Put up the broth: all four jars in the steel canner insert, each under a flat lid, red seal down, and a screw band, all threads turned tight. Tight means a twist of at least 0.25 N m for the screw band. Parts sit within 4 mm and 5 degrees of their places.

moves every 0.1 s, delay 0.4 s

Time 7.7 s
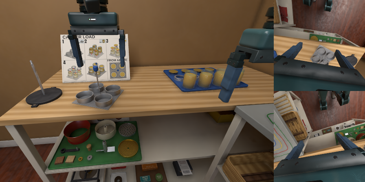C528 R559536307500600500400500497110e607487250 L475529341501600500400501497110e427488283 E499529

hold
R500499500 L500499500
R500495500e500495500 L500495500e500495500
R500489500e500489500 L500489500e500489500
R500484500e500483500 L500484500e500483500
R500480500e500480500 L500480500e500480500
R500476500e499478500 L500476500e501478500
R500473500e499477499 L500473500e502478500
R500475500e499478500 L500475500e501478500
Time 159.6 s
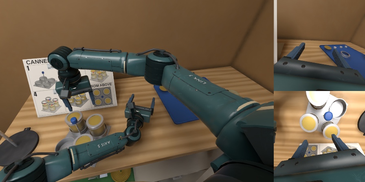C540 R446597344500600501412500452081e524547335 L507609368524501597597500476094e436585272 E473540

R551500519499483500500e548496501
R551500518499482499500
R551500518500482499500
R551499518500481500500
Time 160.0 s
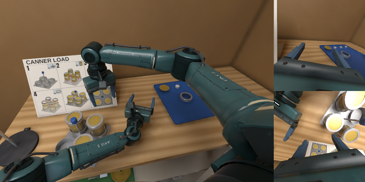C540 R468597352500600501425500434081e545548339 L507609368524501597597500476094e436584272 E473540

R552500518500481500500
R552500518500481500500
R551499518500480499500
R551499516499480499500e533494487
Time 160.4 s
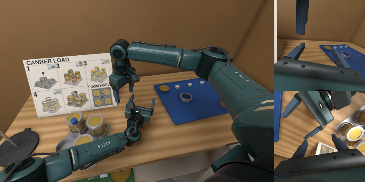C540 R490598360500600501445500416081e564548337 L507609368524501597597500476094e437585272 E473540

R552500514499480500500e533493485
R553499513500480500500
R554499511500480500500
R554500508500480500500
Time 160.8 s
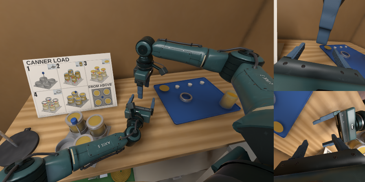C540 R511598368500600500472500404081e580546332 L507609368524501597597500476094e436585272 E473540

R554500506500480500500
R554499505500480499500
R554499504500480499500
R554500503500481500500
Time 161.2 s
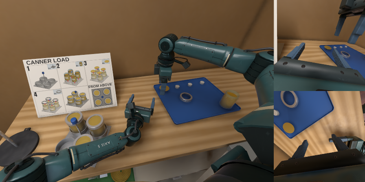C540 R534597373500600500501500400081e594545324 L507609368524501597597500476094e436585272 E473540

R554499502500481500500
R554499502500481500500
R554499502500482500500
R554500503500483500500
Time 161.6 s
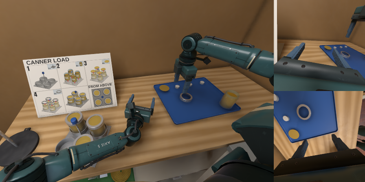C540 R557597375500600500529500404081e605544315 L507609368524501597597500476094e436585272 E473540

R554499503500483499500
R554499502500484499500
R554499502500485500500
R555500503500485500500
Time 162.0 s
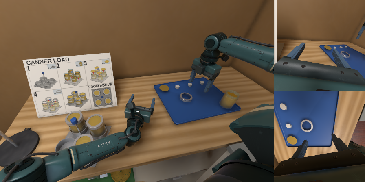C540 R580597377500600500554500416081e611542307 L507609368524501597597500476094e436585272 E473540

R554502503500486499500
R552505502500487499500
R548510501500489500500
R536515501500492500500
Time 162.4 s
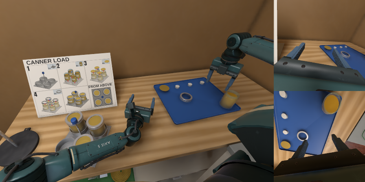C540 R603597378500600500572500430081e614541303 L507609368524501597597500476094e436585272 E473540

R522518502500495499500
R510513501
hold
R500500500
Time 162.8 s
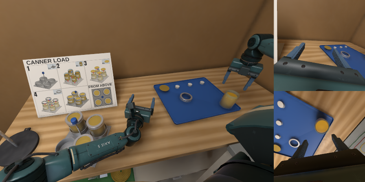C540 R624600379499600500583500444081e612542305 L507609368524501597597500476094e436585272 E473540

hold
hold
hold
hold
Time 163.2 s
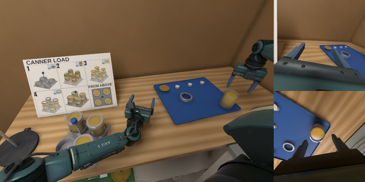C540 R628605380500600500584500446081e612543306 L507609368524501597597500476094e436585272 E473540

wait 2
R497510504
R495519507500499501500
R496521506
R499518503
R500514500
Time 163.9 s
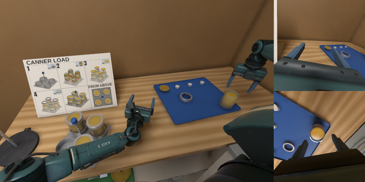C540 R628606381500600500584500446081e611544307 L507609368524501597597500476094e436585272 E473540

R500511500
hold
R500502500
hold
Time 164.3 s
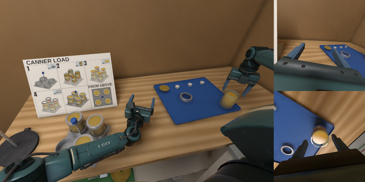C540 R626614382499600500585500447081e609546310 L507609368524501597597500476094e436585272 E473540

hold
R500500500500500500460
R500500500500500500460
R500500500500500500460
R500500500500500500460
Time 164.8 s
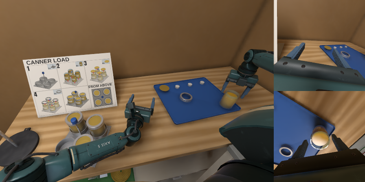C540 R626615382500600500585500447081e609546310 L507609368524501597597500476094e436585272 E473540

R500500500500500500490
R500500500500500500490
R500500500500500500490
hold
